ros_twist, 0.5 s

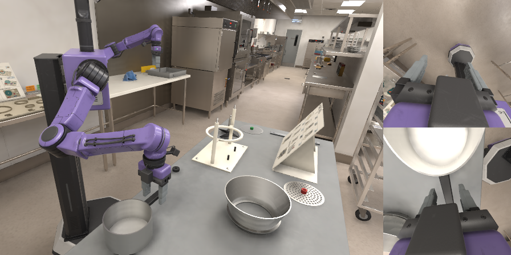R 230 -638 72, 0 0 -100, -61 79 0, 56. L 465 359 359, 0 0 -100, 0 -100 0, 94. Base. Camera 101 -1220 567, 36 85 -38, 93 -36 6

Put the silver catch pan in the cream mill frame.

right_twist: {linear: {x: 0.000, y: -0.001, z: -0.008}, angular: {x: 0.00, y: 0.00, z: 0.00}}
right_gripper: {position: 0.016}
left_twist: {linear: {x: 0.000, y: 0.000, z: 0.000}, angular: {x: 0.00, y: 0.00, z: 0.00}}
left_gripper: {position: 0.094}
cmd_vel: {linear: {x: 0.000, y: 0.000}, angular: {z: 0.000}}
